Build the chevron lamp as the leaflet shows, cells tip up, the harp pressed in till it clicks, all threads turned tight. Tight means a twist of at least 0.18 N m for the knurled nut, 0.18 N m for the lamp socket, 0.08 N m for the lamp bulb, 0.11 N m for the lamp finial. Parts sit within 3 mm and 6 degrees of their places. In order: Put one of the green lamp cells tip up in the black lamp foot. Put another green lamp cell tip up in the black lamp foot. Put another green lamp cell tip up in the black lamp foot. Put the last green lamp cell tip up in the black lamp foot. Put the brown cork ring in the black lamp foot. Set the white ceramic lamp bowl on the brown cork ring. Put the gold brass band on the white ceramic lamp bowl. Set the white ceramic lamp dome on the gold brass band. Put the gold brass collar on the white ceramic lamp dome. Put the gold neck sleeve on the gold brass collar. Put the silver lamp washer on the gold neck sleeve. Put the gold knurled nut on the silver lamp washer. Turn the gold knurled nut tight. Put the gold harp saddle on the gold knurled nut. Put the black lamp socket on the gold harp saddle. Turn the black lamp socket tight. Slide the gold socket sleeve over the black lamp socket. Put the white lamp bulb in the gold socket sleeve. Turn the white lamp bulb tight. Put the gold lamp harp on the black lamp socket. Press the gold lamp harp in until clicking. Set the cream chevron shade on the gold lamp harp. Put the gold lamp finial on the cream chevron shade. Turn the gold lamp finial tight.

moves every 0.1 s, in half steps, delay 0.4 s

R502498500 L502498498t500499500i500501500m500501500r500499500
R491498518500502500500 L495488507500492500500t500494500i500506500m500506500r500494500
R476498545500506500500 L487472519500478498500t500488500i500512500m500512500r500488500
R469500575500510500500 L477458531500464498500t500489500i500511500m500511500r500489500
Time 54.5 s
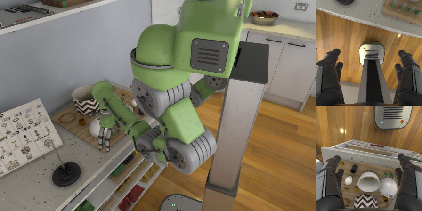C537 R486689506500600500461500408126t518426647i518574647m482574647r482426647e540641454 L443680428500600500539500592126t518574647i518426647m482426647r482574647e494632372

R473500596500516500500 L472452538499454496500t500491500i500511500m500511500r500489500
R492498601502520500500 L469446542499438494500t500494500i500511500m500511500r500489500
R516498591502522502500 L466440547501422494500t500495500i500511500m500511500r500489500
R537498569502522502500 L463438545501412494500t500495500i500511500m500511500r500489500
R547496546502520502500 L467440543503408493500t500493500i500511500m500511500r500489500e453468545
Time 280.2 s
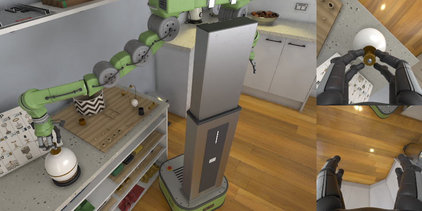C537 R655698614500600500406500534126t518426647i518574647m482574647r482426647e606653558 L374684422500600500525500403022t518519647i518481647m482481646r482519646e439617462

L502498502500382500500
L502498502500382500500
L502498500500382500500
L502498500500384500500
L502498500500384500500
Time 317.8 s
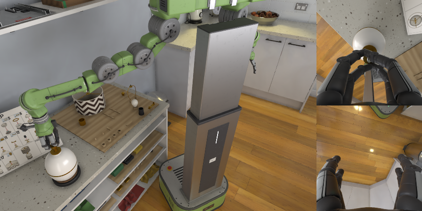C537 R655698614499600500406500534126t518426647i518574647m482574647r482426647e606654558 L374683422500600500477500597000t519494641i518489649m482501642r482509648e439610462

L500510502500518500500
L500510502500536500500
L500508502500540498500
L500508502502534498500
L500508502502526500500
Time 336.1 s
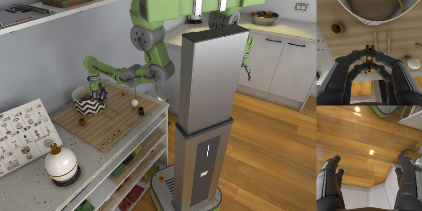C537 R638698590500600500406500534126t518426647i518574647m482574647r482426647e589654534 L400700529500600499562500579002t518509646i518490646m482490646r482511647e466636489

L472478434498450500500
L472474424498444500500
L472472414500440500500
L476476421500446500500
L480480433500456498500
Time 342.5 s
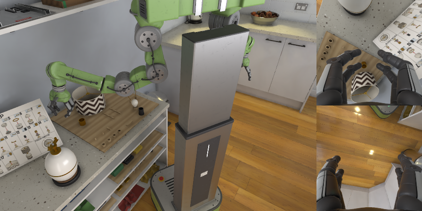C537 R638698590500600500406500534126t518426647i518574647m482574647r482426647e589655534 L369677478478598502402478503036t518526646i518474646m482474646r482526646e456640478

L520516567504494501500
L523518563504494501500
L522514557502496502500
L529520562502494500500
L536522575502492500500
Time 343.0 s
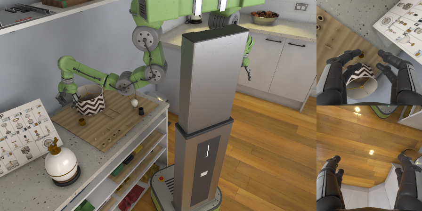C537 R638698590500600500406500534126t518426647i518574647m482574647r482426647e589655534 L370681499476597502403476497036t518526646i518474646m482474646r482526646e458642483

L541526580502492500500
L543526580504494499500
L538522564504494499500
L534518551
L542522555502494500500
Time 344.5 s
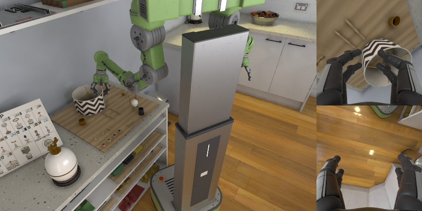C537 R638698590500600500406500534126t518426647i518574647m482574647r482426647e589655534 L401700551479598501404480479036t518526646i518474646m482474646r482526646e468649496

L595528487500498490500
L609532472503498491500
L615536459501498492500
L610538456500498490500
L598536460500498490500
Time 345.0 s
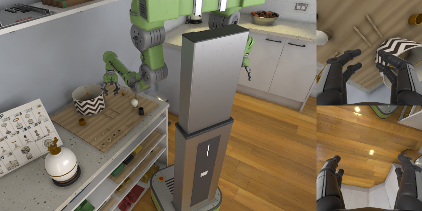C537 R638698590500600500406500534126t518426647i518574647m482574647r482426647e589655534 L419705556487599500404487476036t518526646i518474646m482474646r482526646e475652493

L578532470
L561528479499500494500
L556530482499500492500
L560532483500500490500
L554530484501500492500
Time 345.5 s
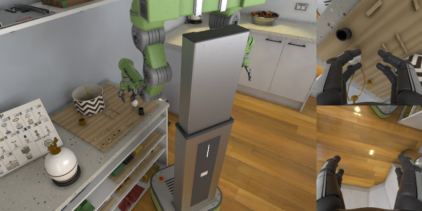C537 R638698590500600500406500534126t518426647i518574647m482574647r482426647e589655534 L447714547493600501404494474036t518526646i518474646m482474646r482526646e487655477

L542524486
L523514492501500496500
hold
hold
hold
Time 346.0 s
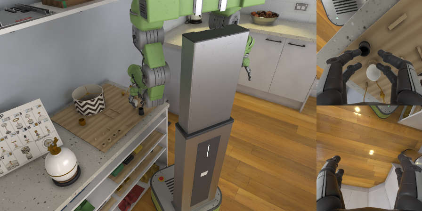C537 R638698590500600500406500534126t518426647i518574647m482574647r482426647e589655534 L462722543499600500403499474036t518526646i518474646m482474646r482526646e489656470

hold
hold
L497500496
hold
hold
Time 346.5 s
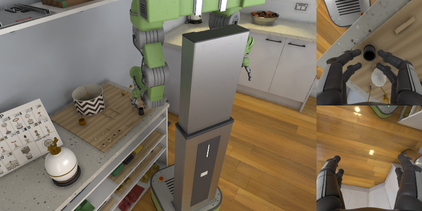C537 R638698590500600500406500534126t518426647i518574647m482574647r482426647e589655534 L464723542500600500403500474036t518526646i518474646m482474646r482526646e489656469

hold
L500506500
L500516500
L500524498
L500528498
L500526498
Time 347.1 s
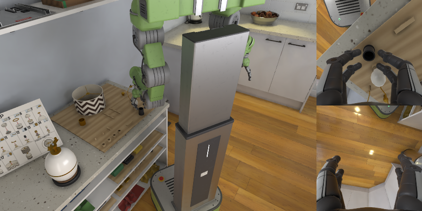C537 R638698590500600500406500534126t518426647i518574647m482574647r482426647e589655534 L464724542500600500403500474036t518526646i518474646m482474646r482526646e489656469

L500520498
L498512498
L498504498
hold
Lt500498500i500503500m500502500r500498500
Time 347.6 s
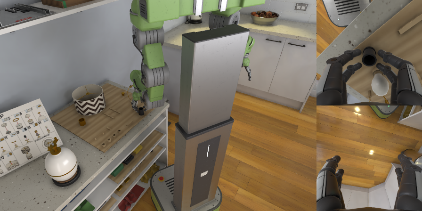C537 R638698590500600500406500534126t518426647i518574647m482574647r482426647e589655534 L464730542500600500403500474036t518526646i518474646m482474646r482526646e489658470

Lt500495500i500505500m500504500r500495500
hold
Lt500496500i500505500m500504500r500495500
Lt500496500i500505500m500504500r500495500
Lt500496500i500505500m500504500r500496500
Lt500496500i500505500m500504500r500495500
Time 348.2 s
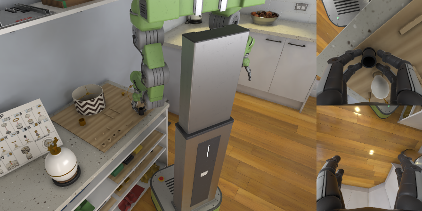C537 R638698590500600500406500534126t518426647i518574647m482574647r482426647e589655534 L464731542500600500403500474028t518522646i518478646m482477646r482522646e489658470

Lt500496500i500505500m500504500r500495500
Lt500496500i500505500m500504500
Lt500501500i500501500m500504500r500495500
Lt500501500m500504500r500500501
Li500499499m500504500r500501500
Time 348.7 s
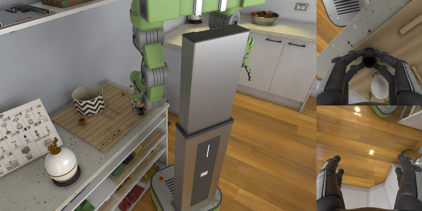C537 R638698590500600500406500534126t518426647i518574647m482574647r482426647e589655534 L464731542500600500403500474016t518517647i518484647m482483646r482516646e489658470

Lt500499500i500503499m500501500r500497499
Lt500494498i500510497m500508497r500489496
Lt500488495i500517493m500515493r500482492
Lt500486494i500520491m500519491r500479490
Lt500492497i500513495m500512495r500487495
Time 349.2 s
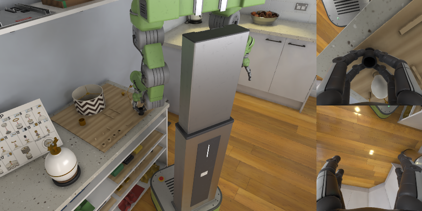C537 R638698590500600500406500534126t518426647i518574647m482574647r482426647e589655534 L464731542500600500403500474016t518517647i518485647m482486647r482515647e489658470

hold
Li500513495m500510496
hold
hold
L487482494500494500500
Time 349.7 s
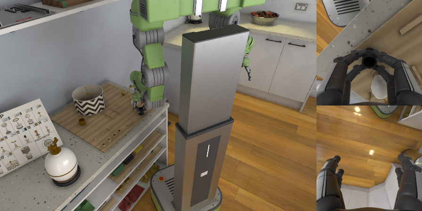C537 R638698590500600500406500534126t518426647i518574647m482574647r482426647e589655534 L464731542500600500403500474011t519514646i518487646m482489645r482512646e489658470

L470466491500490500500
L449464489500484500500
L434474485498478500500t500491497i500515494m500512495r500485494
L431482488498476500500t500489496i500517493m500514494r500483493
L431486488500474500500t500488495i500519491m500516493r500482491
L411486490500464502500
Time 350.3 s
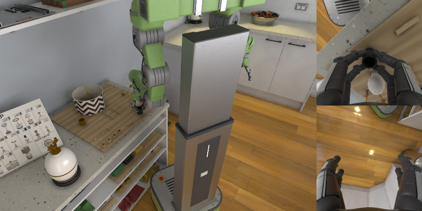C537 R638698590500600500406500534126t518426647i518574647m482574647r482426647e589655534 L460727541500600500405500470011t519514646i518487646m482489645r482512646e490657471

L388486490498454502500t499490496i500517492m500513494r500484493
L378486489498448502500t499489495i500519491m500514493r500483492
L384488488500448500500
L404490489500454500500
L427490487498458502500
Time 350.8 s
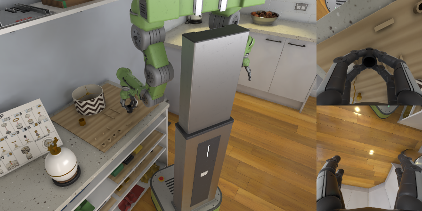C537 R638698590499600500406500534126t518426647i518574647m482574647r482426647e589655534 L439722538500600500417501445010t519513646i518487646m482490645r482511646e485657479

L439484474498454502500
L442476460500446502500
L440466440500432502500t499493497i500514494m500508497r500489495
L438460426498418502500t499492497i500515494m500509497r500488495
L439458420498410500500t500491496i501517493m501511496r501486494
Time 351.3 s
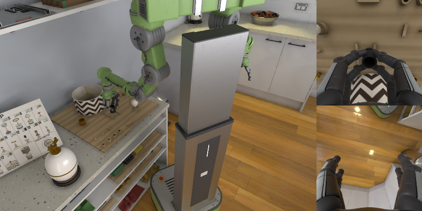C537 R638698590500600500406500534126t518426647i518574647m482574647r482426647e589655534 L414720535501600500447500415010t519513646i518487646m482490645r482511646e473656487

L441458419500410500500t500489495i501519491m501514493r501484492
L443460419500410500500t500488495i501520491m501515493r501483492
L445460418498408500500
L450460415498408500500
L456456412498410500500
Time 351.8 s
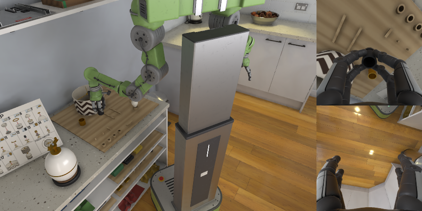C537 R638698590500600500406500534126t518426647i518574647m482574647r482426647e589655534 L398710518500600500514500401010t519514646i518487646m482489646r482511646e467654485

L463454407498410500500
L466450402498410500500
L473446395500410500500
L476440390500410500500
L479438384498410500500
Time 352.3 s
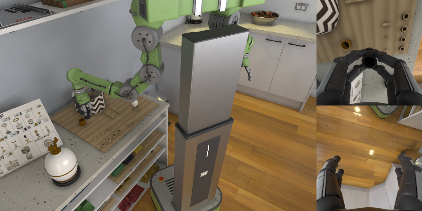C537 R638698590500600500406500534126t518426647i518574647m482574647r482426647e589655534 L385700496500600500583500444010t519513646i518487646m482490645r482511646e458651481

L481438382498414500500i501520490m501513494r501483492
L483440381500418498500
L481440382500422498500
L482442387498430500500
L486450399498442500500
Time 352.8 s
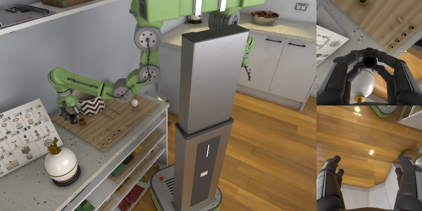C537 R638698590500600500406500534126t518426647i518574647m482574647r482426647e589655534 L378685468499600500597501523010t519513646i518487646m482490645r482511646e450646473

L490464421498458500500
L495476436498470500500
L500484435498474500500t499490496i501518492m501511496r501485494
L503492428500474500500t499493497i501514494m501507498r501489496
L505504440500480500500i501514494m501507497r501489496
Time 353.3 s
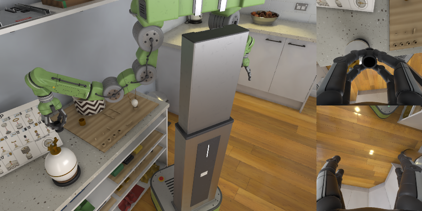C537 R638698590500600500406500534126t518426647i518574647m482574647r482426647e589655534 L373671439500600500565500576010t519513646i518488646m482490645r482511646e441636461

L505514460498488500500i501515494m501508497r501489496
L503512481498494500500i501514494m501508497r501488496
L501504494i501514494m501508497r501488495
Li501514494m501508497r501488495
Li501514494m501508497r501488495
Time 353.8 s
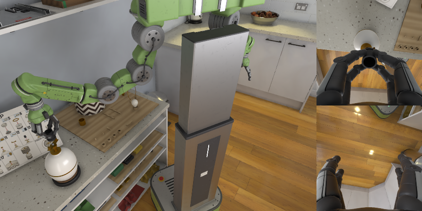C537 R638698590500600500406500534126t518426647i518574647m482574647r482426647e589655534 L373670423501600500547499588011t519514646i518488646m482489646r482511646e438635454

Li501515494m501508497r501488495
Li501515494m501509497r501488495
L504498501i501514494m501509497r501488495
Li501515494m501509497r501488495
Li501515494m501509496r501488495
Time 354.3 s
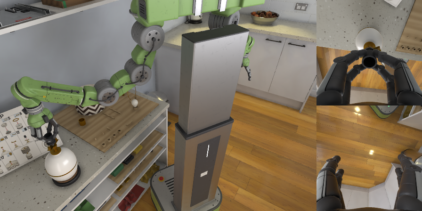C537 R638698590500600500406500534126t518426647i518574647m482574647r482426647e589655534 L373671422501600500546500589011t519514646i518487646m482489646r482511646e438635453

Li501515494m501509496r501488495
Li501515494m501509496r501488495
Li501515494m501508497r501488495
Li501515494m501508497r501488495
L504500497500500502500i501515494m501508497r501488495
L506504497i501515494m501508497r501488495
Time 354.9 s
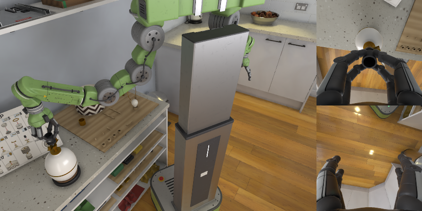C537 R638698590500600500406500534126t518426647i518574647m482574647r482426647e589655534 L374671422500600500546500589011t519514646i518487646m482489646r482511646e438635453

L504512499i501515493m501508496r501488495
L502512500i501515493m501508496r501488495
Re500502500 Li501515493m501508496r501488495e502496502
Li501514494m501508497r501488495
Li501514494m501508497r501488495
Li501514494m501508497r501488495
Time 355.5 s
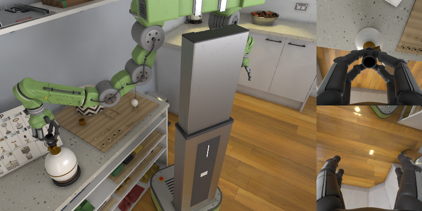C537 R638698590500600500406500534126t518426647i518574647m482574647r482426647e589655534 L374673422500600500546500589011t518514646i518488646m482489646r482511646e439637453

L502498500500524500500i501514494m501508497r501488495
L500500498500568500500i501514494m501508497r501488495
L500502498500602500500t499491496i501515493m502509496r501487494
L500500500500612500500t499490496i501517492m501511495r501485493
L500500500500614500500t499488495i501519491m501513495r501483492
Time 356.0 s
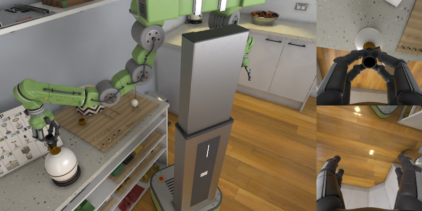C537 R638698590500600500406500534126t518426647i518574647m482574647r482426647e589655534 L374673422500600500551500586011t518514646i518488646m482489646r482511646e439636454

L500500500500614500500i501520490m501514494r501483492
L500498500500614500500i501520490m501513494r501483492
L500498502500614500500i501520490m501513494r501483492
L500498502500614500500i501520490m501513494r501483492
L500498502500614500500i501520490m501513494r501483492
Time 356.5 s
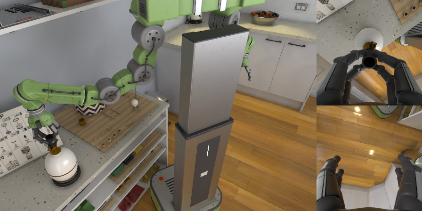C537 R638698590500600500406500534126t518426647i518574647m482574647r482426647e589655534 L374673421500600500600500506010t518514646i518488646m482490645r482511646e440633454

L500498502500614500500i501520491m501512495r501483492
L501498504500616500500i501520490m501512495r501483492
L501498504500616500500i501520490m501512495r501483492
L503498504500614500500i501520490m501512495r501483492
L503498504500614500500i501520490m501512495r501483492
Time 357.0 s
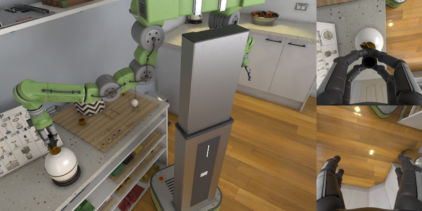C537 R638698590500600500406500534126t518426647i518574647m482574647r482426647e589655534 L373674422500600500556500417010t518514646i518488646m482490645r482511646e441629454

L503498504500614500500i501520490m501512495r501483492
Re500502500 L503498504500614500500i501520490m501512495r501483492e507466503
L505498503500614500500i501520490m501512495r501483492
L505498503500614500500i501520490m501512495r501483492
L504498501500614500500i501520490m501512495r501483492
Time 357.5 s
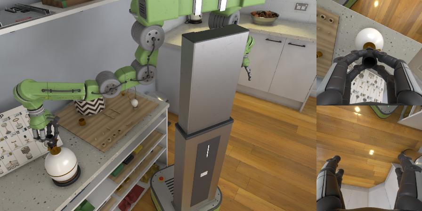C537 R638698589500600500406500534126t518426647i518574647m482574647r482426647e589655534 L373674422500600500457500410010t518514646i518488646m482490645r482511646e442624455

L504498501500614500500i501520490m501512495r501483492
L504498501500614500500i501520490m501512495r501483492
L504498501500614500500i501520490m501512495r501483492
L504498501500614500500i501520490m501512495r501483492e502498500
L504500499500614500500i501520490m501512495r501483492
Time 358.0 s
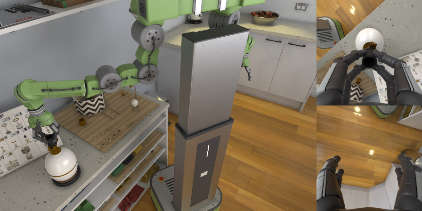C537 R638698589500600500406500534126t518426647i518574647m482574647r482426647e589655534 L374674422500600500400500492010t518514646i518488646m482490645r482511646e443618456

L504498499500614500500i501520490m501512495r501483492e500502498
Re498494498 L504498499500598500500t500494498i501511496m501506498r501491497e500504500
L504500499500570500500t499500500i500501500m500501500r500500501
L504500499500540500500t500501500i500499500m500499500r500501500
Lt500502500i500499500m500499500r500501500
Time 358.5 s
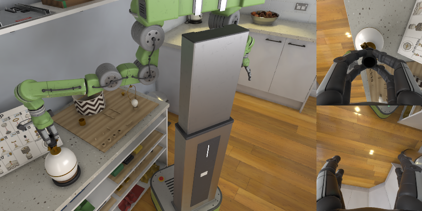C537 R638698590500600500406500534126t518426647i518574647m482574647r482426647e590656534 L374674422500600500442500582010t518514646i518488646m482490645r482511646e443616456

Lt500502499i500499499m500498499r500501499
Lt500503499i500498499m500497499r500502499
L502500500t500509500i500491500m500488500r500512500
Lt500510501i500489500m500486501r500514500
Lt500505501i500490501m500490501r500510500
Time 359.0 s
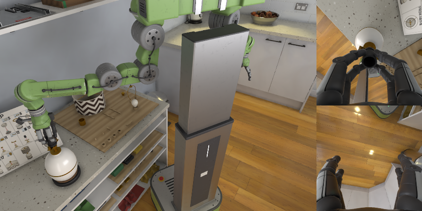C537 R638698590500600500406500534126t518426647i518574647m482574647r482426647e589655534 L374674422500600500473500596015t519517646i518485646m482488646r482513647e443616456

L500498500500496500500i500497501m500496501r500503500
L498498500500490500500
L498498500500482500500t500499500m500501500
L500498500500472500500m500501500
L502498500500442500500
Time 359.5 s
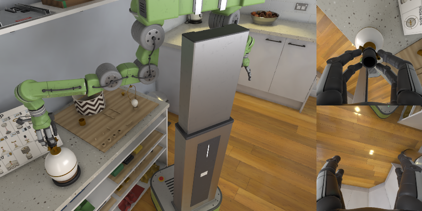C537 R638698590500600500406500534126t518426647i518574647m482574647r482426647e589655534 L374674422500600500472500596035t519525646i518474647m482475646r482525646e443616456

L502498500500408500500
L502500500500388500500
L500498500500382500500
L500498500500380500500
L502498500500380500500
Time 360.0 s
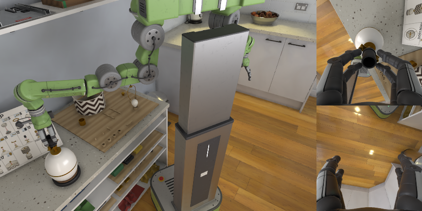C537 R638698590500600500406500534126t518426647i518574647m482574647r482426647e589655534 L374674422500600500434500575033t519524646i518475647m482476647r482525646e443618455

L502500500500382500500
L502500500500382500500
L502500500500382500500e498514498
L502498500500382500500
L500498500500382500500
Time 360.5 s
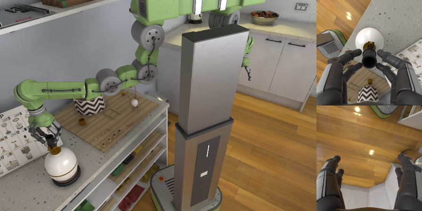C537 R638698590500600500406500534126t518426647i518574647m482574647r482426647e589655534 L374674422500600500403500477033t519524646i518475647m482476647r482525646e442624455

L500498500500382500500
L502500500500382500500
L502500500500382500500
L502500500500382500500
L502498500502380500500
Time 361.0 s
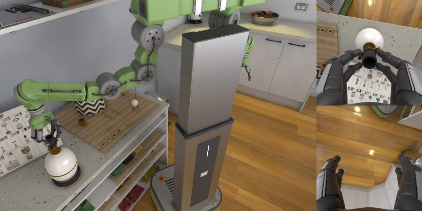C537 R638698590500600500406500534126t518426647i518574647m482574647r482426647e589655534 L374674422500600500473500404033t519524646i518475647m482476647r482525646e441628455

L502498500500380500500
L502500500500382500500
L500500500500382500500
Re500502500 L502498500500382500500e498504498
L502498500500382500500e498498500
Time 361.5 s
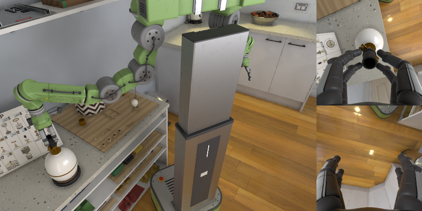C537 R638698590500600500406500534126t518426647i518574647m482574647r482426647e589655534 L374674422500600500573500432033t519524646i518475647m482476647r482525646e440633454

L502500500500382500500e500500500
L502498500500382502500e498502500
L502498500500384502500t500499500i500502500m500502500r500499500
L502498500500408500500t500495500i500506500m500505500r500496500
L502498498500438500500
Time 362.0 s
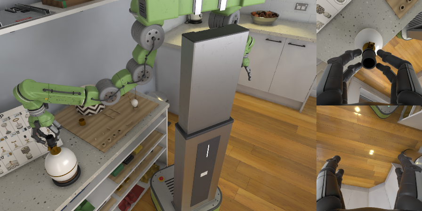C537 R638698590500600500406500534126t518426647i518574647m482574647r482426647e589655534 L374674422500600500595500531033t519524646i518475647m482476647r482525646e439635454

L500500500500470500500t500495500i500506500m500505500r500496500
L502500500500490500500t500495500i500506500m500505500r500496500
Lt500496500i500506500m500505500r500496500
L502498500t500495500i500506500m500505500r500496500
Lt500496500i500501499m500505500r500496500
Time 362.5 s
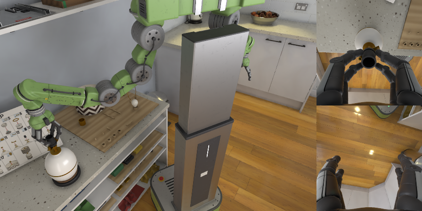C537 R638698590500600500406500534126t518426647i518574647m482574647r482426647e589655534 L374674422500600500552500586022t519519646i518481647m482480647r482521646e439637454

L502498500500504500500t500495500m500505500r500496500
L502498502500540500500t500495500i500500499m500506500r500496500
L502500502500586500500t500494500m500507499r500495500
L502500500500614500500t499494499m500508499r500495500
L502500500500622500500t499493499m500509499r500501500
